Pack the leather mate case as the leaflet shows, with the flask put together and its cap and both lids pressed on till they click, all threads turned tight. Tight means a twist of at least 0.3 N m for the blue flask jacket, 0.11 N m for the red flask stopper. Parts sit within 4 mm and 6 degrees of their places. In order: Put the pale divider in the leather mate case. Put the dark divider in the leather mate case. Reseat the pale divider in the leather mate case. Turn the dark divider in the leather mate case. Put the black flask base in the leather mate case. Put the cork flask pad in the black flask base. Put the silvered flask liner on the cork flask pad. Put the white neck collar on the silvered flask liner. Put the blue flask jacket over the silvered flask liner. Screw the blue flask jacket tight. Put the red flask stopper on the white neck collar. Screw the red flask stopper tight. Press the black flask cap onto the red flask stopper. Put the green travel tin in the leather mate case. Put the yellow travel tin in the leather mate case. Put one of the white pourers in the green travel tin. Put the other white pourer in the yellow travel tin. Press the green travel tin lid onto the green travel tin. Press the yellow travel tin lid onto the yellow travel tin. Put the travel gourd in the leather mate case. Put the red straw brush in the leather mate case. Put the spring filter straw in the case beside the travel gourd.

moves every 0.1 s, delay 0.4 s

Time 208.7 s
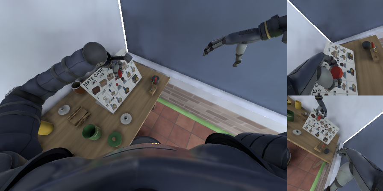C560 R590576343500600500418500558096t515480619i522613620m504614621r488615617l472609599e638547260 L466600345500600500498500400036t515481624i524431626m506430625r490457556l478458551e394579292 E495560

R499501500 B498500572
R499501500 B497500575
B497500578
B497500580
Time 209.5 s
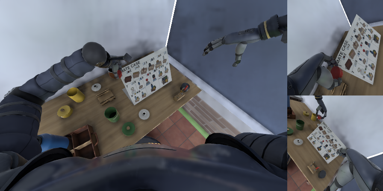C560 R589576343500600500418500558096t515480619i522613620m504614621r488615617l472609599e637547264 L466600344500600500498500400036t515481624i524431626m506430625r490457556l478458551e392579288 E495560

B497500583
B497500581
B497500579
Lt502486498 B498500576
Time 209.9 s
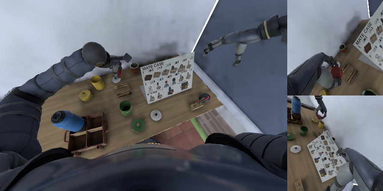C560 R589576343500600500418500558096t515480619i522613620m504614621r488615617l472609599e637547264 L466600344500600500498500400036t515481624i524431626m506430625r490457556l478458551e392579288 E495560

B498500573
B498500569
B497500564
B498500559
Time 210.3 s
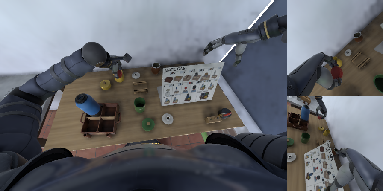C560 R589576343500600500418500558096t515480619i522613620m504614621r488615617l472609599e638547260 L466600344500600500498500400036t515481624i524431626m506430625r490457556l478458551e394579292 E495560

B498500554
B498500549
L501501501 B498500543
R501501499 B499500536
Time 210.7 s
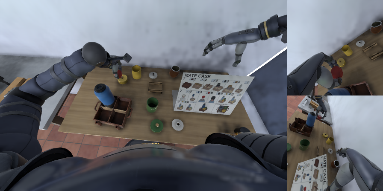C560 R589576343500600500418500558096t515480619i522613620m504614621r488615617l472609599e638547260 L466600344500600500498500400036t516481624i524431626m506430625r490457556l478458551e394579292 E495560

B499500529
R501501499 B499500522
B500500516
R501501499 L502500500 B500500509
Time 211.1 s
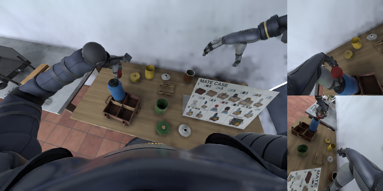C560 R589576343500600500418500558096t515480619i522613620m504614621r488615617l472609599e638547260 L466600345500600500498500400036t516481624i524431626m506430625r490457556l478458551e394579292 E495560

L501501500t500486497
hold
hold
hold
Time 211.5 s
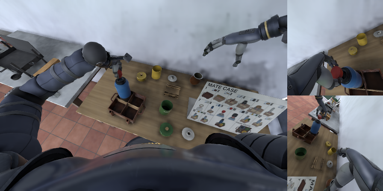C560 R590576343500600500418500558096t515480619i522613620m504614621r488615617l472609599e638547260 L466600345500600500498500400036t516481624i524431626m506431625r490457556l478458551e394579292 E495560

L500501500
hold
hold
L502506500
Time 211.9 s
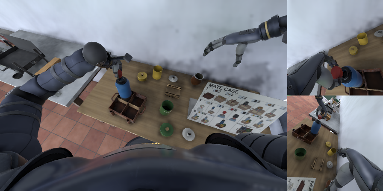C560 R590576343500600500418500558096t515480619i522613620m504614621r488615617l472609599e638547260 L466600345500600500498500400036t516481624i524431626m506430625r490457556l478458551e394579292 E495560

L504511500500501500500
L503513500
L501512501
L500508500
hold
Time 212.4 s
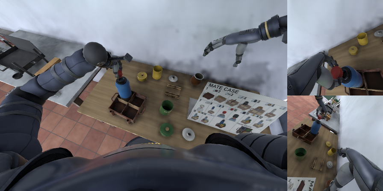C560 R590576343500600500418500558096t515480619i522613620m504614621r488615617l472609599e638547260 L466601345500600500498500400036t516481624i524431626m506430625r490457556l478458551e394579292 E495560

hold
hold
L500504501501500501500
L500508502501500502500
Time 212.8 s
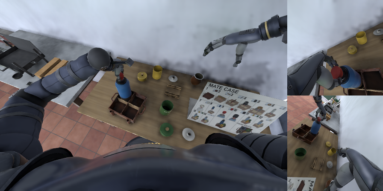C560 R590576343500600500418500558096t515480619i522613620m504614621r488615617l472609599e638547260 L467605345500600500497500400036t516481624i524431626m506430625r490457556l478458551e395581291 E495560

L500511501500500502500t499486498m500508497
L500510500
L500506500
hold
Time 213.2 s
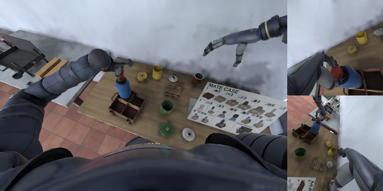C560 R590576343500600500418500558096t515480619i522613620m504614621r488615617l472609599e638547260 L467606345498600501497501400036t516481624i524431626m506430625r490457556l478458551e395582291 E495560

Lt501483497m500509497
hold
L500502500500503500500t501480496i499508498m499510496
L500502499500520500500t502477495i498509498m499512496
L500503499500538500500
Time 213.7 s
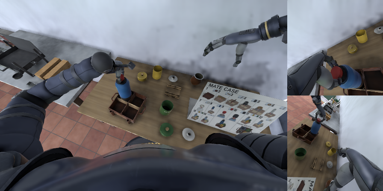C560 R590576343500600500418500558096t515480619i522613620m504614621r488615617l472609599e638547260 L467609346497600501497501400036t515482624i524432625m507431625r490457556l478458551e395583291 E495560

L500503499500547500500
L500502499500548499500
L500503499500548499500
L500503500500548499500
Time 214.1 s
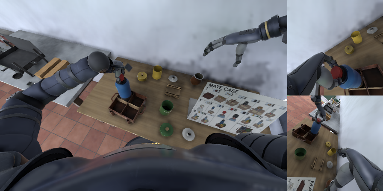C560 R590576343500600500418500558096t515480619i522613620m504614621r488615617l472609599e638547260 L467609345497600501477500403035t515481624i523432625m506431625r490457556l478458551e393582289 E495560

L500502500500548499500
L500502500500548499500
L500503500500548499500
L500503499500548500500
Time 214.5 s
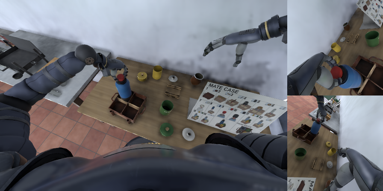C560 R590576343500600500418500558096t515480619i522613620m504614621r488615617l472609599e638547260 L468609345498600502419500442035t515481624i523432625m506431625r490457556l478458551e386578285 E495560

L500502499500549500500t499478495
L500503500500549500500
L500503500500549500500
L500503499499548500500e533481526
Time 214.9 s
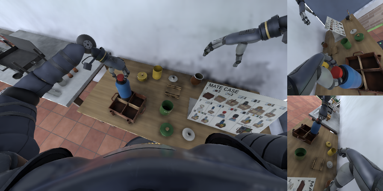C560 R590576343500600500418500558096t515480619i522613620m504614621r488615617l472609599e638547260 L468609345501600503400500510035t516481624i523432625m506431625r490457556l478458551e391577291 E495560

L500503499499548500500e529467525
L500503500500549500500e528458523
L500503500500549500500e528454519
L500503500500548500500e530454516
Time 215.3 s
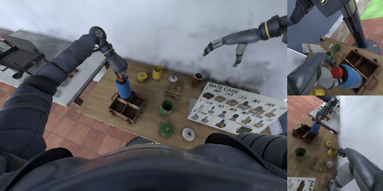C560 R590576343500600500418500558096t515480619i522613620m504614621r488615617l472609599e638547260 L467609344502600502432500573035t516481624i523432625m506431625r490457556l478458551e405575302 E495560

Re500499500 L499503501499548500500e530459511
L499503501499545500500t499483497i500507498m500509497e523473506
L500502500499528501500t500494499i500502499m500503499
L500502500500510501500t500501500i500499500m500499500
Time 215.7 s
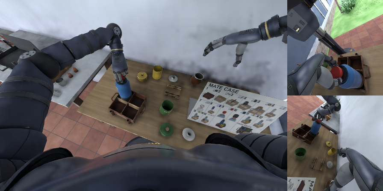C560 R590576343500600500418500558096t515480619i522613620m504614621r488615617l472609599e638547260 L467609344503600500498500600035t515481624i523432625m506431625r490457556l478458551e416558311 E495560

L500503500500502500500t500502500i499498500m500498500
Lt499503500i499497500m500497500
Lt500504500i499496500m500496500
L500500500t500507500i500489500m500491500r500502504l501502503
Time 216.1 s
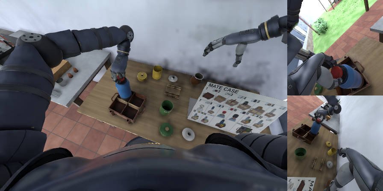C560 R590576343500600500418500558096t515480619i522613620m504614621r488615617l472609599e638547260 L467609344502600498547501588037t516482624i524431625m506430625r490457556l478458551e425547314 E495560

Lt500503500i501491500m500492500r500501504l500501503
Lr500502507l500502505
Ll500501503
L500500500500497500500r500500503
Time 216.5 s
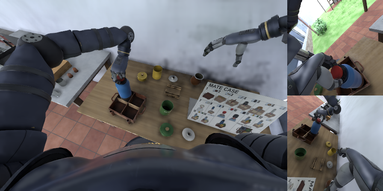C560 R590576343500600500418500558096t515480619i522613620m504614621r488615617l472609599e638547260 L467610344502600498548501588045t516486624i523426625m506426625r490457556l478458551e426547314 E495560

L500495500501478502500r500500502l501500502e496492499
L500489500502457503500r500500502e487485496
L500488500501447502500r500500502e476491493
L500492500500446500500l500500502e467498489
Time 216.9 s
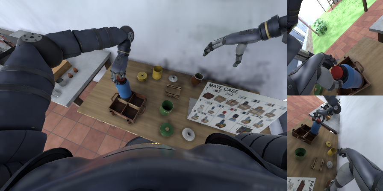C560 R590576343500600500418500558096t515480619i522613620m504614621r488615617l472609599e638547260 L467609344502600498547501588055t516488624i524419625m506419625r490460563l478461556e426547314 E495560

L499497500500446499500e460502485
L500499500500446499500
L500500500500446499500
L500500500500446500500e457494473
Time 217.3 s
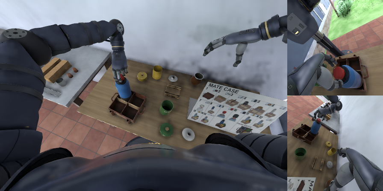C560 R590576343500600500418500558096t515480619i522613620m504614621r488615617l472609599e638547260 L467605344499600500476500597055t516488624i524419625m506419625r490460566l479461559e416543311 E495560

L500500500500446500500
L501500500501447499500e466484471
L501501500501452499500
L500501499501457499500e486472480
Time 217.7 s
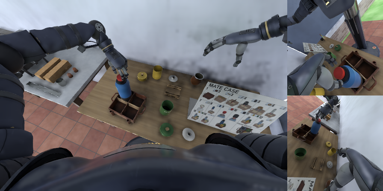C560 R590576343500600500418500558096t515480619i522613620m504614621r488615617l472609599e638547259 L467604345499600499418500557055t516488624i524419625m506419625r490460566l478461560e402544304 E495560

L500501499501462500500
L501500500500470500500
L501500500500477499500
L500501500500479500500
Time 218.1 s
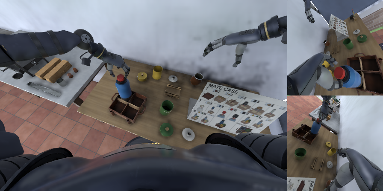C560 R590576343500600500418500558096t515480619i522613620m504614621r488615617l472609599e638547260 L467604345500600499401500485055t516488624i524419625m506419625r490460566l478461560e389538293 E495560

L500501499500479500500
L500501499500478500500e518471500
L501501499499478500500e506491500
L501501499499477500500e494511501
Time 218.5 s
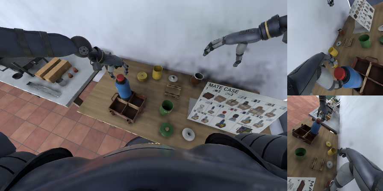C560 R590576343500600500418500558096t515480619i522613620m504614621r488615617l472609599e638547260 L467604345500600500419500442055t516488624i524419625m506419625r490460566l478461560e390521289 E495560

L499502500500476500500e490521503
L499501502501476500500e492522505
L500501501501468500500e498526511
L501501500500456500500
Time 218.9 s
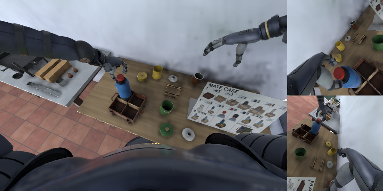C560 R590576343500600500418500558096t515480619i522613620m504614621r488615617l472609599e638547260 L467604344500600499439499421055t516488624i524419625m506419625r490460566l478461560e394514289 E495560

L501501500500448500500
L501501500500446501500
L501504500500446501500e544499528
L500509500499446500500e547504526
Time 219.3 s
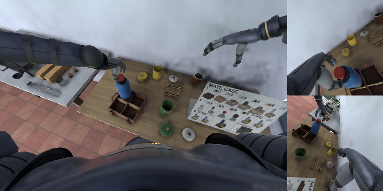C560 R590576343500600500418500558096t515480619i522613620m504614621r488615617l472609599e638547260 L467604345501600500489500401055t516488624i524419625m506419625r490460566l478461560e394526294 E495560

L500512500499446500500e546504522
L500513499499446501500t499499500i500501500e542509519
L501510499500460501500t499495500i500505500m500505500
L501505499500482501500t500495500
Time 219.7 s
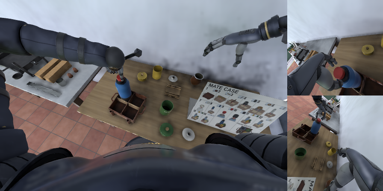C560 R590576343500600500418500558096t515480619i522613620m504614621r488615617l472609599e638547260 L467605345501600501557500418055t516488624i524419625m506419625r490460566l478461560e406527303 E495560

L499502499t500495500i500505500m500504500
Lt500496500i500505500m500504500
Lt500496500i500505500m500504500
Lt500496500i500505500m500504500
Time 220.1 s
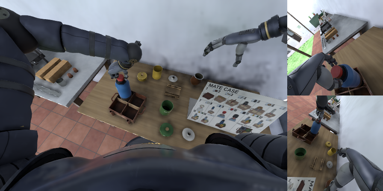C560 R590576343500600500418500558096t515480619i522613620m504614621r488615617l472609599e638547259 L467609345500600501595501470049t515486624i524422625m506422625r490460566l478461560e422531311 E495560

Lt500496500i500499500m500504500
Lt500499500i500501500m501500500
Lt501491498i499506499m500503499r500500499l501500499
Lt501483496i499510498m500508498r500500497l501500497
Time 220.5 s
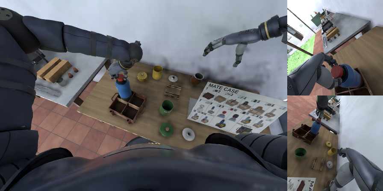C560 R590576343500600500418500558096t515480619i522613620m504614621r488615617l472609599e638547260 L467609345499600501596501471039t515481625i524427626m506427625r490460566l478461560e423532312 E495560

Lt502479495i499512498m499510497
Li499511497r500500497l501500497
Lt502479495i499513497m500511497r500500497
Ll500500498
Lm500510497r500500497l500500498
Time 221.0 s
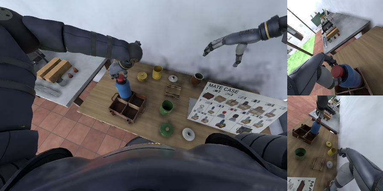C560 R590576343500600500418500558096t515480619i522613620m504614621r488615617l472609599e638547260 L467609345499600500596501471035t515478624i524428625m506428625r490460564l479461558e423532312 E495560

hold
Lr500499497l500499498
L500501500500513499500
L500501500500533499500
L500501500500546500500r500499498l500499498e473487487
L500502500500550500500
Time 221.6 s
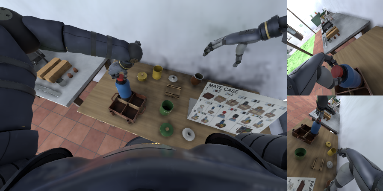C560 R590576343500600500418500558096t515480619i522613620m504614621r488615617l472609599e638547260 L467609345499600500596501471035t515478624i524429625m506429625r490460559l479460554e423532312 E495560

L500502500500550500500e463491480
L500501499500549500500r499498499
L500502500500549500500e462497475
L500502500500550499500
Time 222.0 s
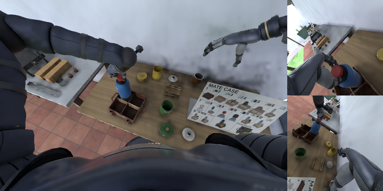C560 R590576343500600500418500558096t515480619i522613620m504614621r488615617l472609599e638547260 L467609345500600500575500434035t515478624i524429625m506429625r490459557l478459552e416529308 E495560

L501501499500547499500
L501502499500543500500e483492482
L501502500499539500500
L501502500499531499500e504478494
